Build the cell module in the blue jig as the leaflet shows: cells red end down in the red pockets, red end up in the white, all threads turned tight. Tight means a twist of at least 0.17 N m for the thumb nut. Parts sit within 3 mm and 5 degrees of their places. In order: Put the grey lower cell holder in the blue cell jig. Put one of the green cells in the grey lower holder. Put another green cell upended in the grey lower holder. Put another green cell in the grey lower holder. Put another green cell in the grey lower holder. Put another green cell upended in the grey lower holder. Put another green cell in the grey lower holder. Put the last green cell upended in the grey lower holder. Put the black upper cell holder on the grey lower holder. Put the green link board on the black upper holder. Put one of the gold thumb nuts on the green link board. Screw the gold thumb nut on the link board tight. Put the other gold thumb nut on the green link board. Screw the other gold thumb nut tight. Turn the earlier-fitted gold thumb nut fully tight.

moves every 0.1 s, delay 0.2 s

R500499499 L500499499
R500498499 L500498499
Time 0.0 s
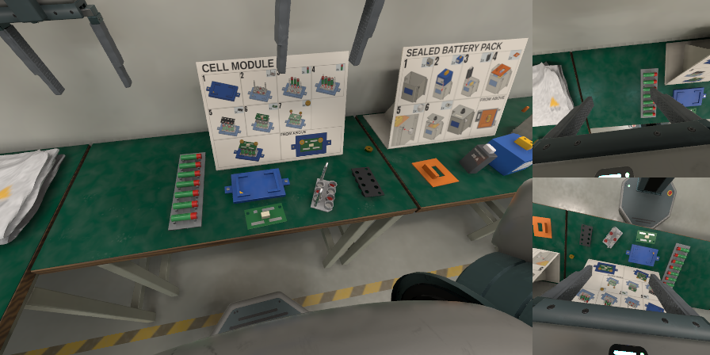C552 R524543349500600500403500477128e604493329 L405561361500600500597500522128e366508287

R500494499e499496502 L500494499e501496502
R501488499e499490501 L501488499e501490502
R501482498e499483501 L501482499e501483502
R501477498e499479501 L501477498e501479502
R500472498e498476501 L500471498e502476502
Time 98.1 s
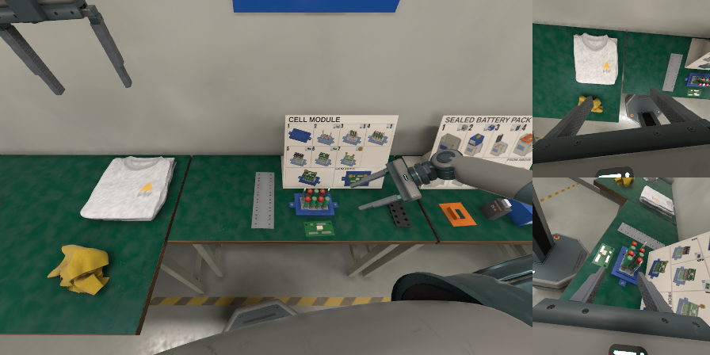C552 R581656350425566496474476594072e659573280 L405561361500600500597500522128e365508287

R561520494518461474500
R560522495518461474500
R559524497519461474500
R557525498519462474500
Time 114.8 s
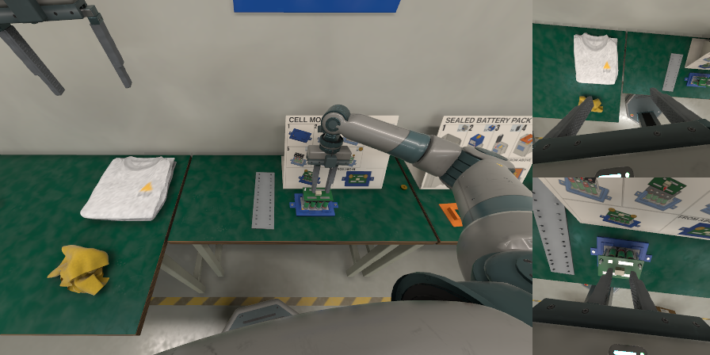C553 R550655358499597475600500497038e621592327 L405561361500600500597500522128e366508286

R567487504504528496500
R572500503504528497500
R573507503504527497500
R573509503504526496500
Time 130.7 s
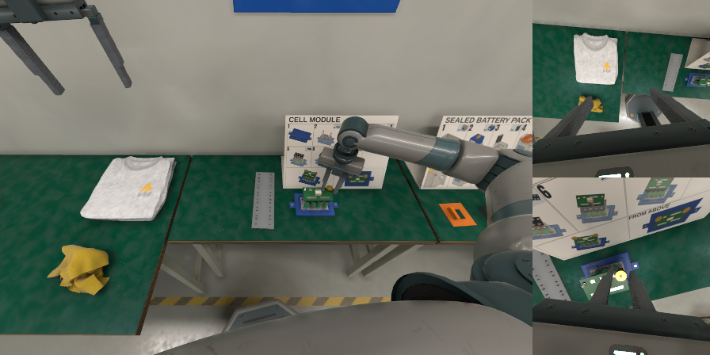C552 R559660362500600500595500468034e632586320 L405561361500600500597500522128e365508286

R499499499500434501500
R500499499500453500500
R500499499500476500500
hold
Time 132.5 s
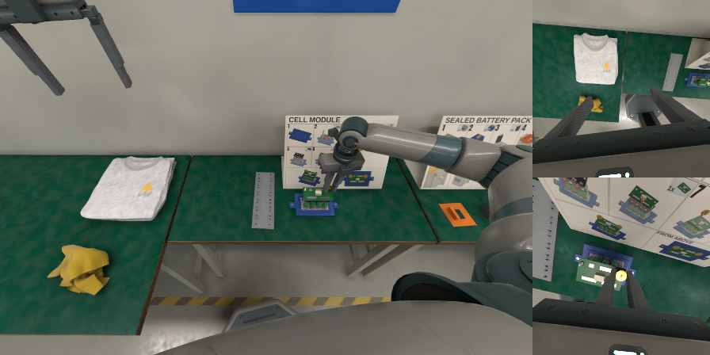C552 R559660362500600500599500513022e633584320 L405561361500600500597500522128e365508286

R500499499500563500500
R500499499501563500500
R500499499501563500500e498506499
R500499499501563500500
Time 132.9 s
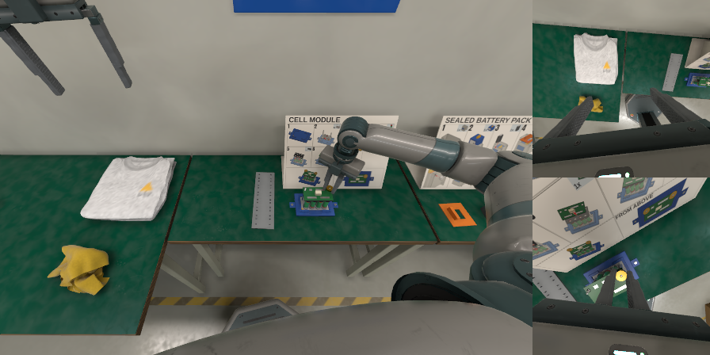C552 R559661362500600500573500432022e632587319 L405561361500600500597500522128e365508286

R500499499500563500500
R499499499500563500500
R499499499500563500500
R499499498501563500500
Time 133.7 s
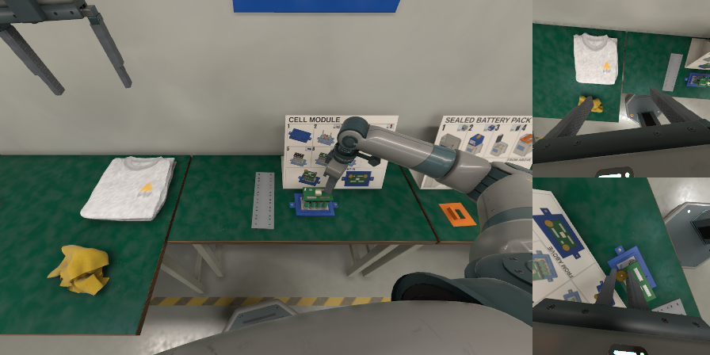C552 R559660362500600500432500427022e631594316 L405561361500600500597500522128e365508286

R499499499501563500500
R499499499501563500500
R500499499500563500500
R500499499500563500500
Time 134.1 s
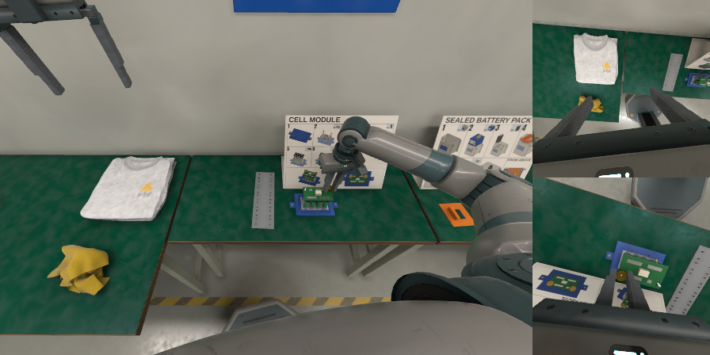C552 R559660362500600500400500497022e630598315 L405561361500600500597500522128e365508286

R500499499500563500500e492514497
R499499499500563500500
R499499499500563500500
R499499499500563500500
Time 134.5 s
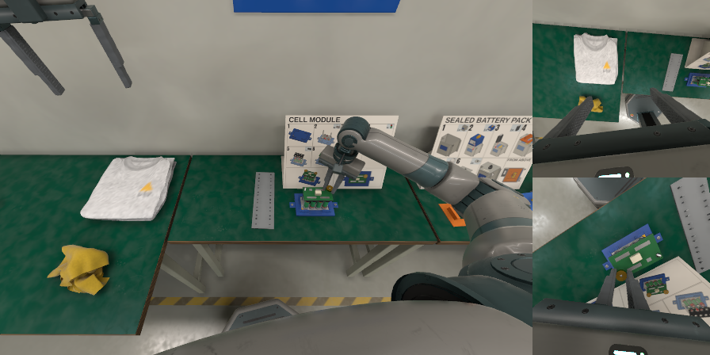C552 R559661362500600500427500568022e628604313 L405561361500600500597500522128e365508286

R500499499500561500500
R500499499500544500500
hold
hold
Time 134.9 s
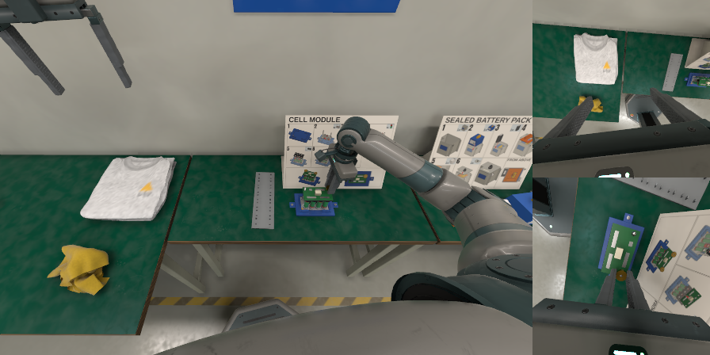C552 R559661362500600500496500600022e625610310 L405561361500600500597500522128e365508287

hold
hold
R500499499500500500512
hold
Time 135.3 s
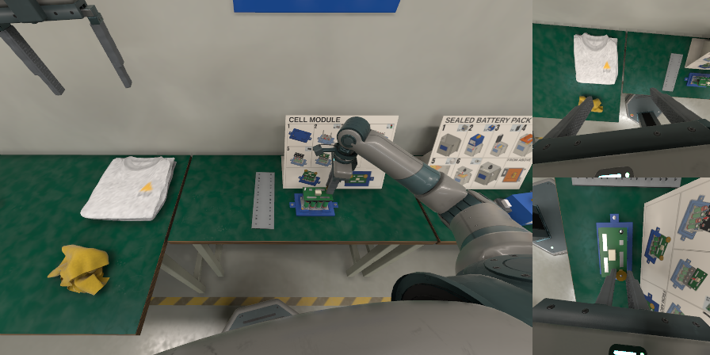C552 R559661362500600500515500599022e624612310 L405561361500600500597500522128e365508287

hold
hold
R500499499500489500500
R500499499500467500500
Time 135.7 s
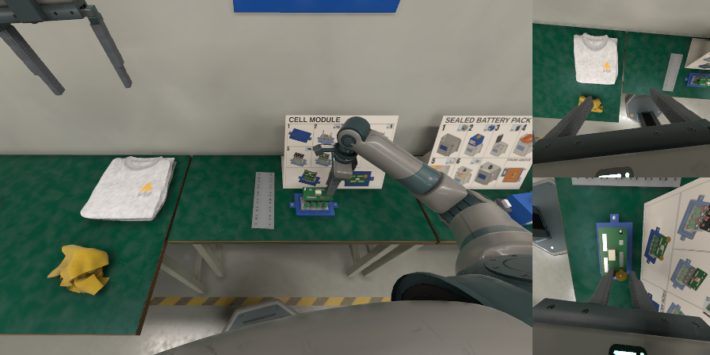C552 R559661362499600500515500599034e624612310 L405561361500600500597500522128e365508287

R500499499500446500500
R500499499500435500500e509479509
R500499499500432500500
R500499499500431500500
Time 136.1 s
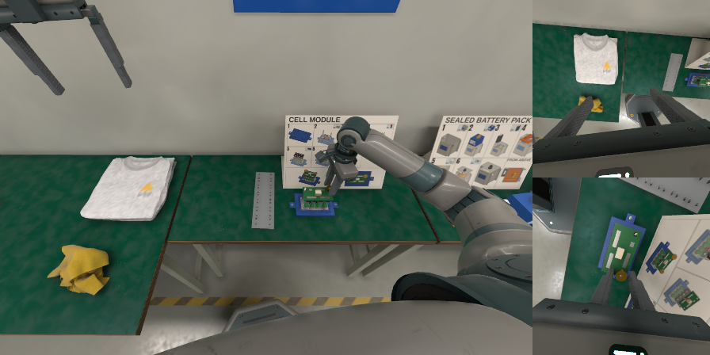C552 R559661362500600500482500598034e625609311 L405561361500600500597500522128e365508287

R500499498500431500500
R500499498500431500500
R500499499500431500500
R500499499500430500500
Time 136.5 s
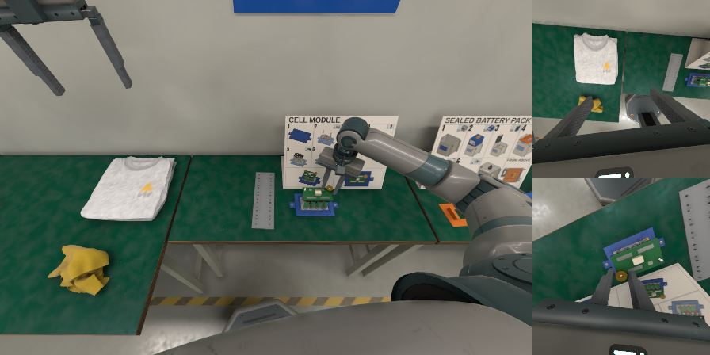C552 R559661362500600500409500542034e628602313 L405561361500600500597500522128e365508287

R500499499500430500500
R500499499500431500500
R499498499500431500500
R499499499500431500500
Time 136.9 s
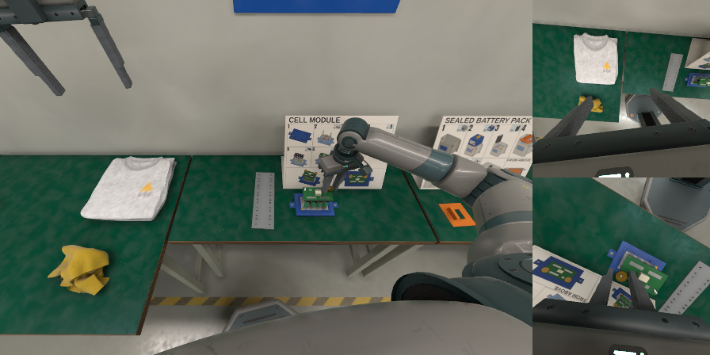C552 R559661362500600500409500458034e630597315 L405561361500600500597500522128e365508287

R500499499500431500500
R501499499500431500500
R500499499500431500500
R500499499500431500500
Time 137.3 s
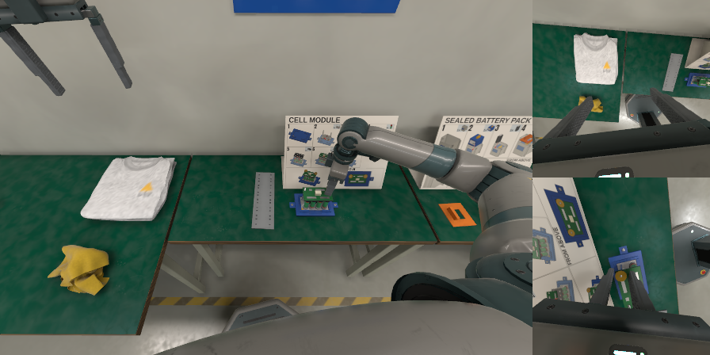C552 R559661362500600500473500404034e631593317 L405561361500600500597500522128e365508287

R499499499500431500500
R500498499500430500500
R500499499500430500500
R500499499500431500500
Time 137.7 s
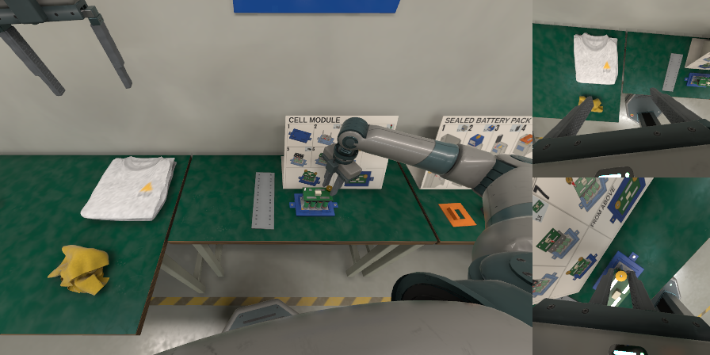C552 R559661362500600500546500411034e632589318 L405561361500600500597500522128e365508287

R500499499500431500500e500489506
R500499499500431500500
R500498499500431500500
R499499499500431500500
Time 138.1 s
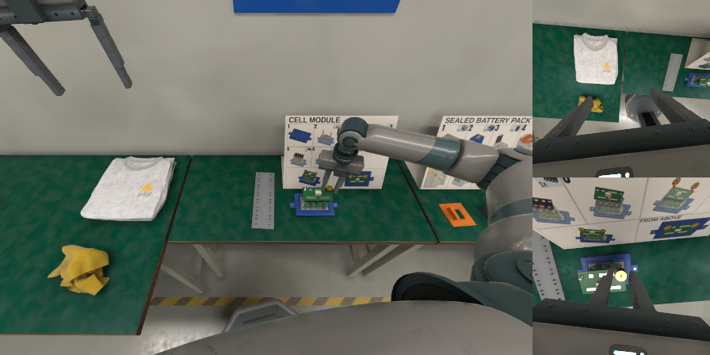C552 R559661362500600500599500488034e632585320 L405561361500600500597500522128e365508286

R500499499500441500500
R500499499500464500500
hold
hold
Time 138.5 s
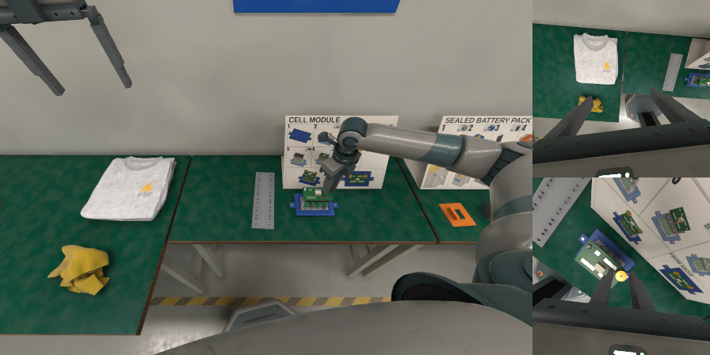C552 R559661362500600500579500562034e633582321 L405561361500600500597500522128e365508286

hold
R499499499500500500466
hold
hold
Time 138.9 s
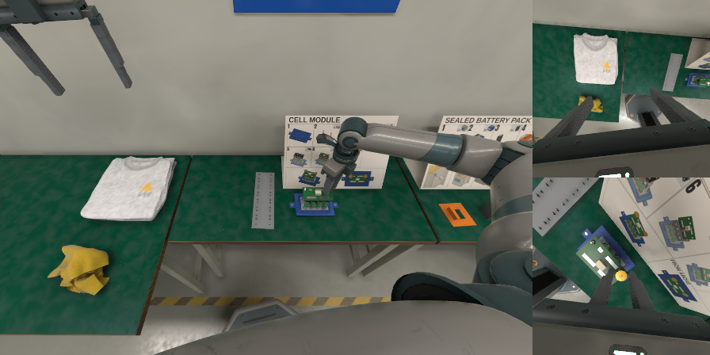C552 R559661362500600500575500567033e633582321 L405561361500600500597500522128e365508286

R500499499
R500499499500502501500
R500499499500520501500
R500499499500542500500
R500499499500557500500
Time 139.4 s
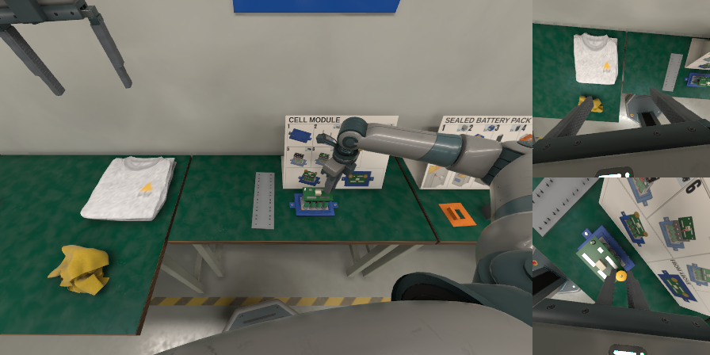C552 R559661362500600500575500566022e633582321 L405561361500600500597500522128e365508286

R500499499500563500500
R500499499500564500500
R500499499500564500500
R500499499500564500500
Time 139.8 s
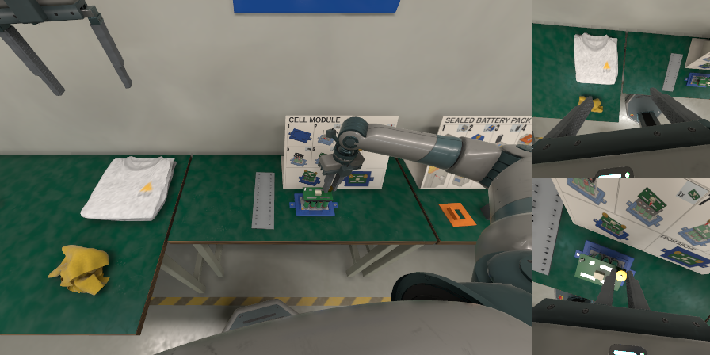C552 R559661362500600500599500513022e633584320 L405561361500600500597500522128e365508286

R500499499500564500500e497507500
R500499499500565500500
R500499499500565500500
R500499499500564500500
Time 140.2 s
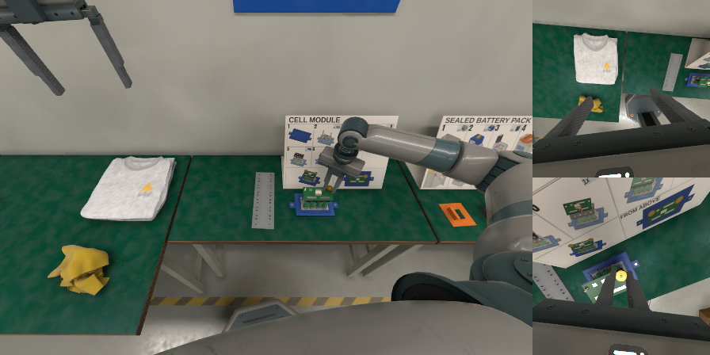C552 R559661362500600500578500438022e632587319 L405561361500600500597500522128e365508286

R500499499500564500500
R500499498500564500500
R500499498500565500500
R500499498500564500500
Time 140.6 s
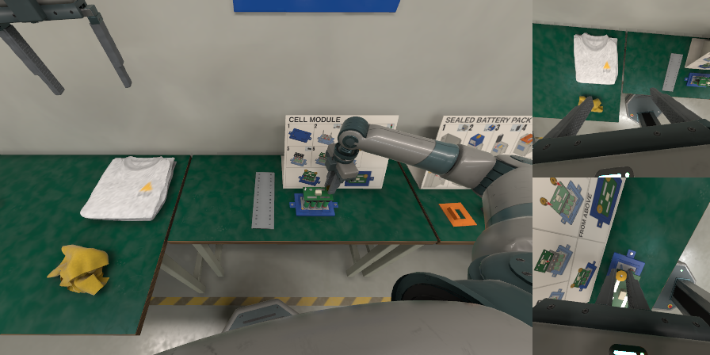C552 R559661362500600500520500402022e632590318 L405561361500600500597500522128e365508286

R500499498500564500500
R500499499500564500500
R500499499500565500500
R499499499500565500500
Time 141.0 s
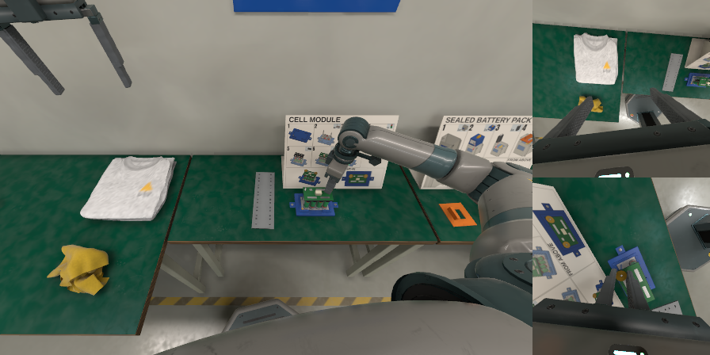C552 R559661362500600500436500424022e631594316 L405561361500600500597500522128e365508286

R499499499500564500500e494511498
R499499499500564500500
R500499499500564500500
R500499499500565500500
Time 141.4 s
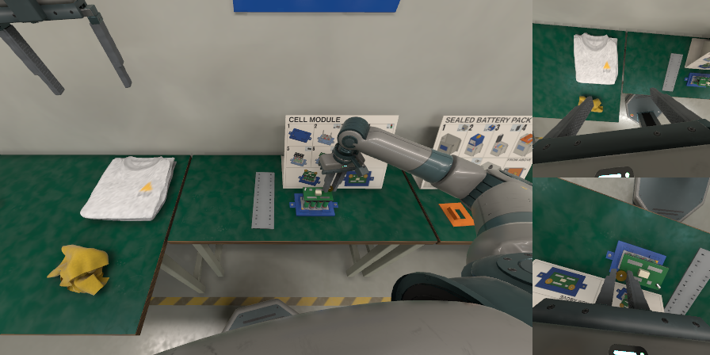C552 R559661362500600500400500493022e630598315 L405561361500600500597500522128e365508286

R500499499500564500500
R499499499500564500500
R499499499500564500500
R499499498500565500500
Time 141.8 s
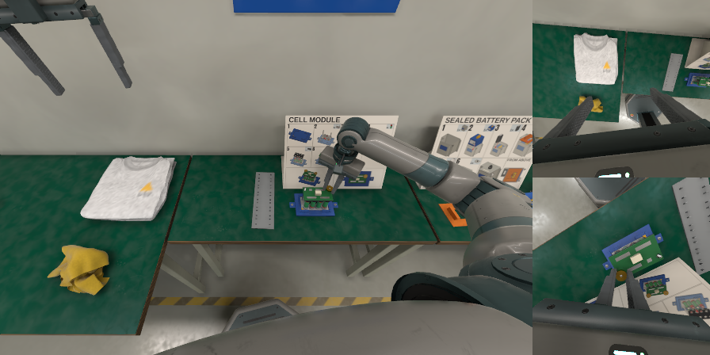C552 R559661362500600500426500567022e628603313 L405561361500600500597500522128e365508287

R499499498500562500500
R500499499500544500500
R500499499500523500500
Re499500502
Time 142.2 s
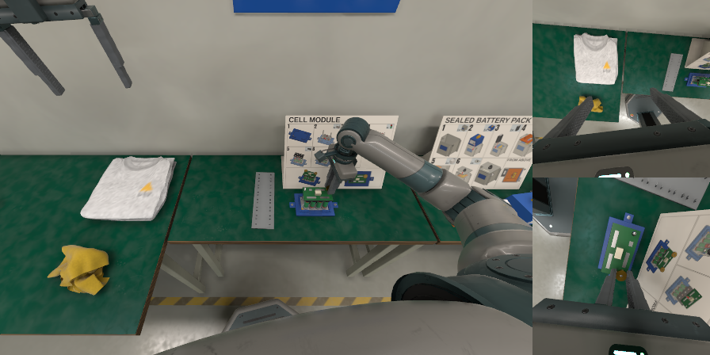C552 R559661362500600500496500600022e625610310 L405561361500600500597500522128e365508286

hold
hold
R499499499500500500512
hold
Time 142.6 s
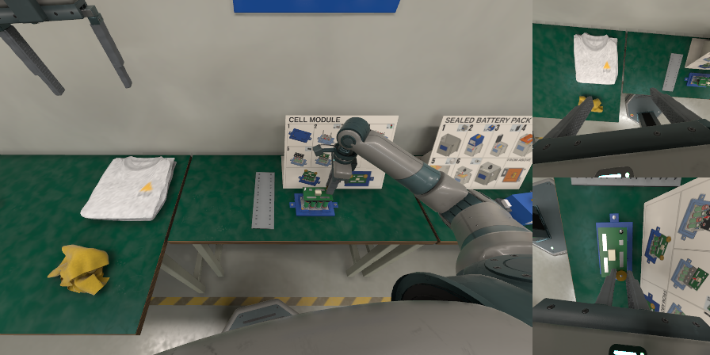C552 R559661362500600500516500599022e624611310 L405561361500600500597500522128e365508287

hold
hold
R500499499500497500500
R500499499500478500500
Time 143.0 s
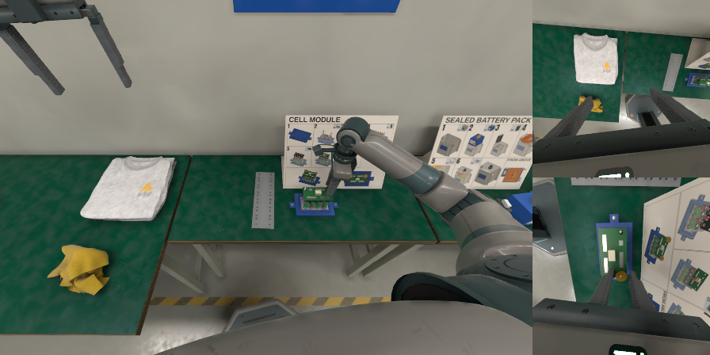C552 R559661362500600500516500599034e624611310 L405561361500600500597500522128e365508287

R501499499500455500500
R501499499500438500500
R500499499500432500500
R500499499500431500500
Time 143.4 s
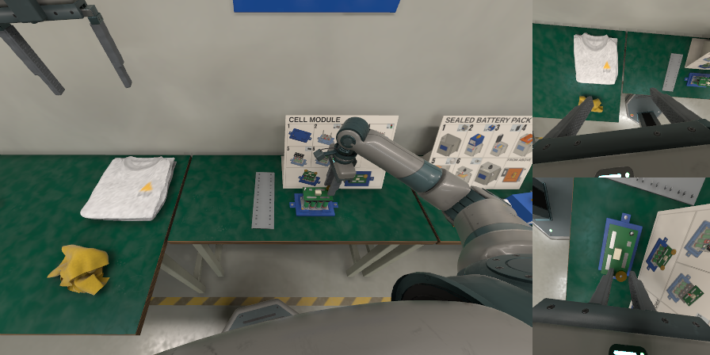C552 R559661362500600500482500598034e625609311 L405561361500600500597500522128e365508287

R500499499500431500500
R500499499500431500500
R500499499500431500500
R500498499500431500500
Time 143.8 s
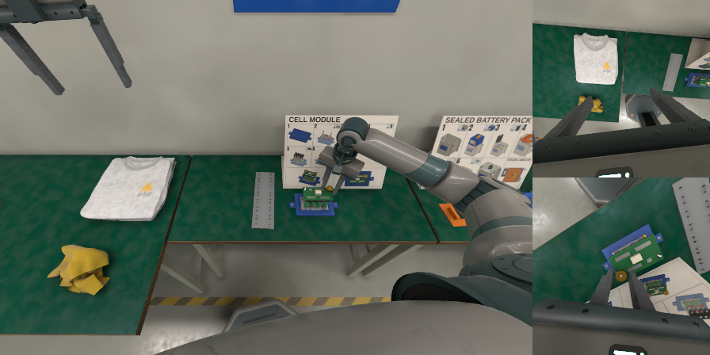C552 R559661362500600500414500551034e628603313 L405561361500600500597500522128e365508287

R500499498499430500500
R500498499500430500500
R500499499500431500500
R500498499500431500500
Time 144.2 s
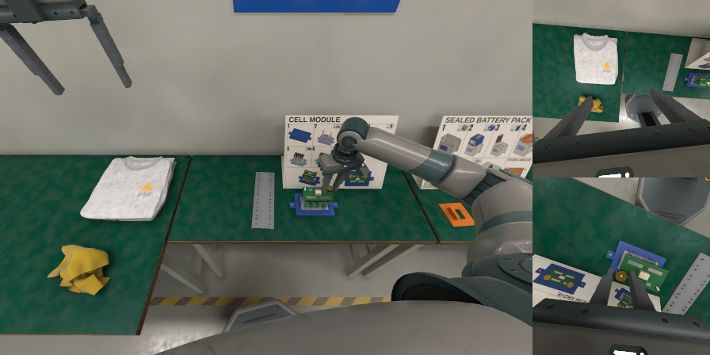C552 R559661362500600500405500467034e630597315 L405561361500600500597500522128e365508287

R500499499500431500500e502486507
R500499499500431500500
R500499499500431500500
R499498499500430500500
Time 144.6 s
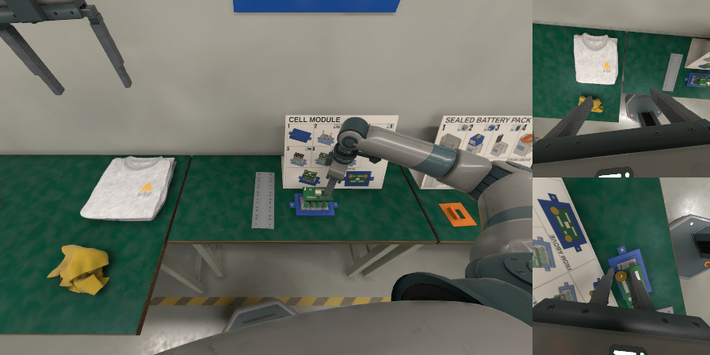C552 R559661362500600500463500407034e631593317 L405561361500600500597500522128e365508287

R500499499500430500500
R500498499500430500500
R500499499500431500500
R500499499500431500500
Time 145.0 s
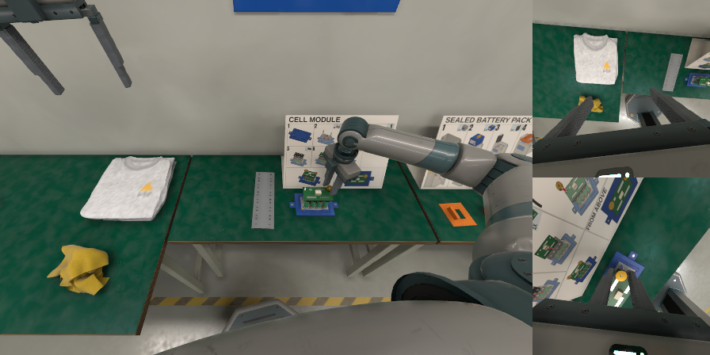C552 R559661362500600500547500412034e632588319 L405561361500600500597500522128e365508286

R500499499500431500500
R500498499500431500500
R499499498500431500500
R499499499500430500500
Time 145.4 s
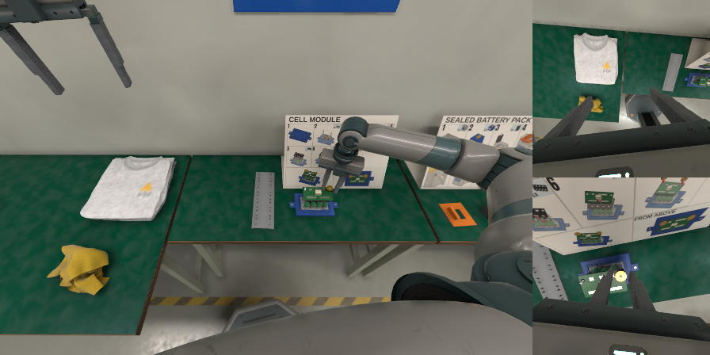C552 R559661362500600500598500478034e633585320 L405561361500600500597500522128e365508286

R500499499500433500500
R500498499500452500500
R500499499500475500500
hold
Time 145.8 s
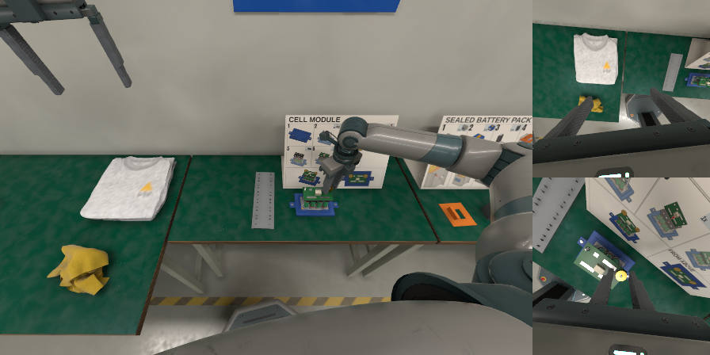C552 R559661362500600500582500558034e633582321 L405561361500600500597500522128e365508286

hold
hold
R500498499500501500466
hold
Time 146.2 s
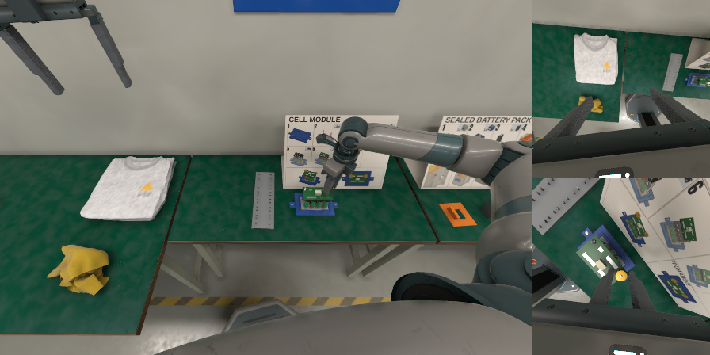C552 R559661362500600500573500568034e633582321 L405561361500600500597500522128e365508286

hold
hold
R500499499500502500500
R500499499500520500500e499500501
R500499499500541500500
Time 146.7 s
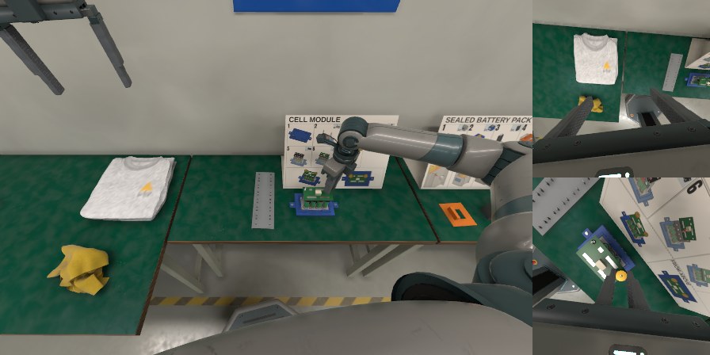C552 R559661362500600500574500567023e633582321 L405561361500600500597500522128e365508286

R500499499501557500500
R500499499501563500500
R500499499501564500500
R500499499500565500500
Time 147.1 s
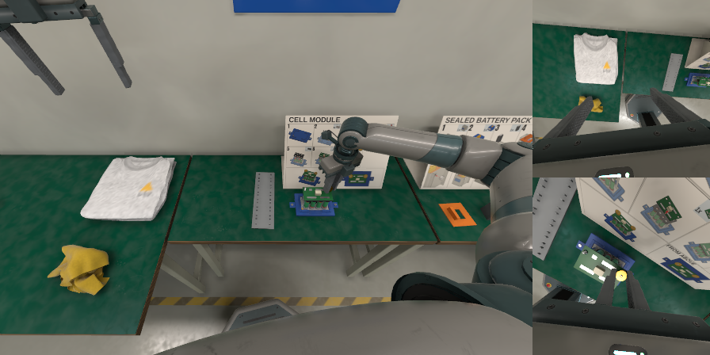C552 R559661362500600500591500542022e633583321 L405561361500600500597500522128e365508287

R500499499500565500500
R500499499500565500500
R500499499500564500500
R500499499500564500500e497507499
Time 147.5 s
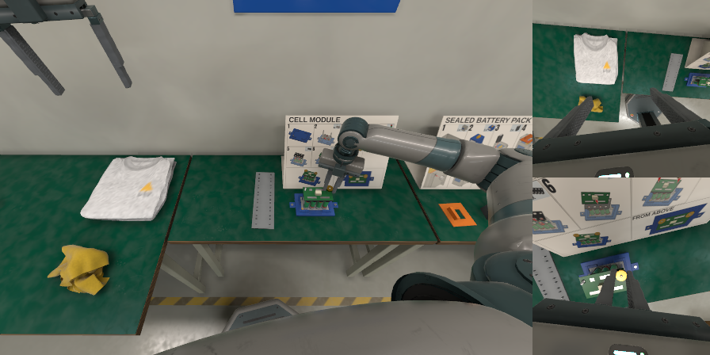C552 R559661362500600500589500455022e633586319 L405561361500600500597500522128e365508286

R500499499500564500500
R500499499500565500500
R500499499500565500500
R500499499500565500500
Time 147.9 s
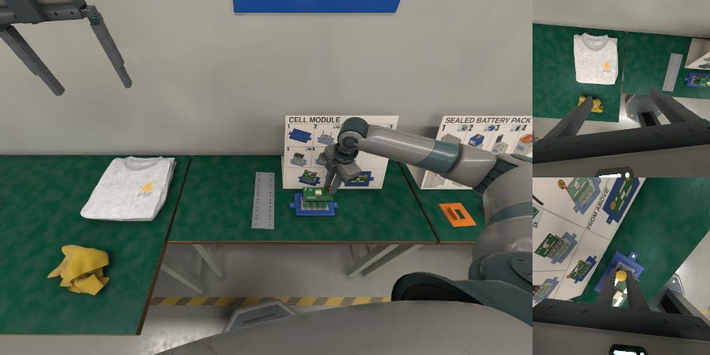C552 R559661362500600500530500405022e632589318 L405561361500600500597500522128e365508286

R500499499500564500500
R500499498500564500500
R500499498500565500500
R500499498500565500500
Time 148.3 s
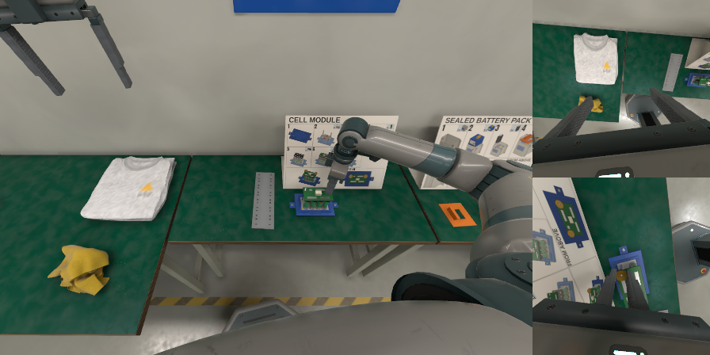C552 R559661362500600500452500412022e631593317 L405561361500600500597500522128e365508286

R500499498500565500500
R500499499500564500500
R499499499500564500500e494512498
R499499499500564500500
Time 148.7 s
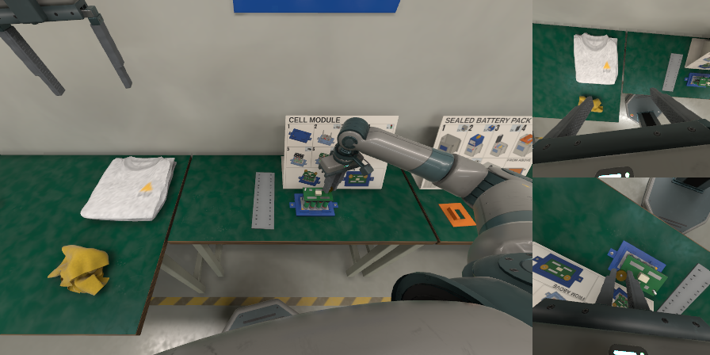C552 R559661362500600500403500474022e630597315 L405561361500600500597500522128e365508286

R499499499500565500500
R499499499500565500500
R499499499500565500500
R500499499500564500500
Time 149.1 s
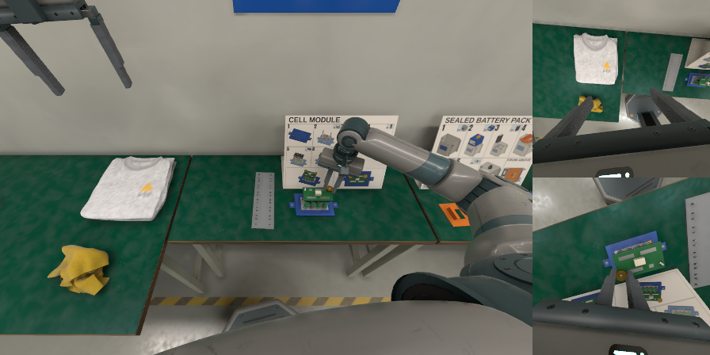C552 R559661362500600500409500542022e629601314 L405561361500600500597500522128e365508286

R500499499500564500500
R499499499500562500500
R499499499500545500500
Re496505500
